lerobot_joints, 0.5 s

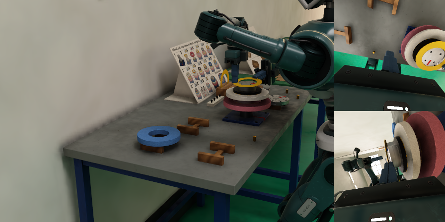R joints 69 91 -103 123 5 42 -36, 337 -198 169, 27 96 -11, -2 -11 -99, 0. L joints 111 21 -98 112 -72 83 89, 352 23 211, 0 0 -100, 0 -100 0, 0. Torso joints 421. Base. Camera -205 1558 620, 47 -83 -31, -88 -48 -3
{"right_j1.pos": 69.4, "right_j2.pos": 91.3, "right_j3.pos": -103.0, "right_j4.pos": 123.3, "right_j5.pos": 4.6, "right_j6.pos": 41.7, "right_j7.pos": -36.2, "right_grip.pos": 0, "left_j1.pos": 111.1, "left_j2.pos": 20.8, "left_j3.pos": -97.6, "left_j4.pos": 112.4, "left_j5.pos": -71.8, "left_j6.pos": 82.9, "left_j7.pos": 89.4, "left_grip.pos": 0, "t1.pos": 420.6, "forward.pos": 0.0, "left.pos": 0.0, "turn_left.pos": 0.0}

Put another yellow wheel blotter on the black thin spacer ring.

{"right_j1.pos": 67.3, "right_j2.pos": 89.1, "right_j3.pos": -104.9, "right_j4.pos": 120.6, "right_j5.pos": 10.7, "right_j6.pos": 45.0, "right_j7.pos": -44.3, "right_grip.pos": 0, "left_j1.pos": 111.1, "left_j2.pos": 20.8, "left_j3.pos": -97.6, "left_j4.pos": 112.4, "left_j5.pos": -71.8, "left_j6.pos": 82.9, "left_j7.pos": 89.4, "left_grip.pos": 1, "t1.pos": 420.6, "forward.pos": 0.1, "left.pos": 0.0, "turn_left.pos": 0.0}
